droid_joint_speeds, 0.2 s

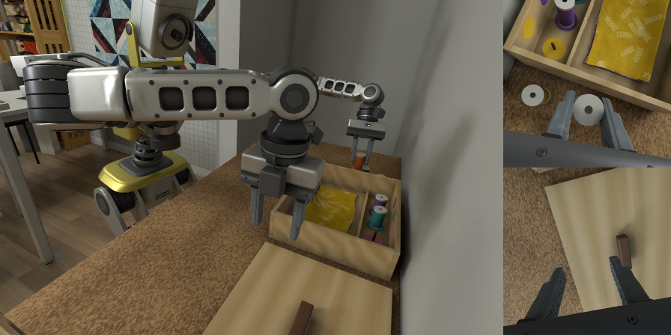R joints 110 27 -103 67 -72 93 -61, 546 -172 967, 0 0 -100, 98 17 0, 55. L joints 97 59 -98 67 120 -78 -67, 535 355 899, 14 -45 -88, -95 -31 0, 30. Torso joints 314. Base. Camera 714 -485 1241, -52 73 -44, 80 60 5

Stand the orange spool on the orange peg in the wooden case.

[0.00, 0.00, 0.00, 0.00, 0.00, 0.00, 0.00, 0.50, 0.18, 0.03, 0.05, 0.19, -0.12, 0.03, 0.58, 0.77, 0.000, 0.000, 0.000, 0.00]
